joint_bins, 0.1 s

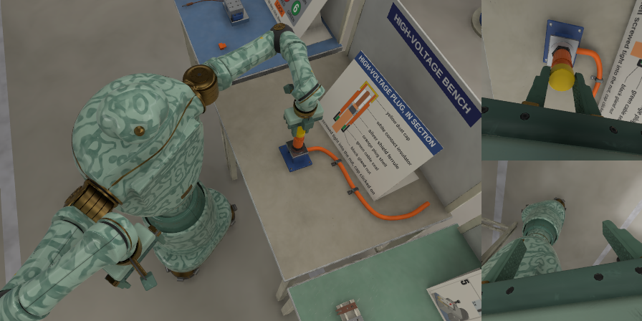R joints 150 58 -93 117 -104 146 -172, 318 -262 1233, 0 0 -100, 0 -100 0, 110. L joints 98 76 -72 124 146 -131 -121, 388 347 1041, 0 0 -100, 60 80 0, 33. Torso joints 290. Base. Camera 622 -246 2075, -29 34 -90, 81 58 -4

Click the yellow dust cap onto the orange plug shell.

128 128 128 128 128 128 128 255 125 129 128 129 124 131 126 53 128 128 128 128
